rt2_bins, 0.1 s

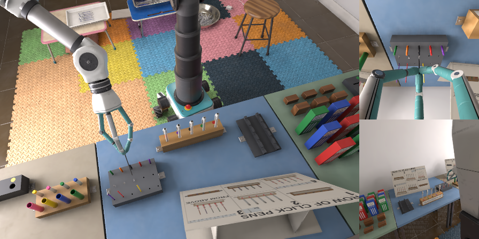R 465 -466 902, 57 -8 -82, 53 80 29, 0, tips 0 -7 199, 6 3 200, -5 3 200. Camera 827 -406 1556, -50 20 -84, 43 90 -4

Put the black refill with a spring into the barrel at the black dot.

0 132 127 132 129 139 126 255 128 128 128 128 128 128 128 128 128
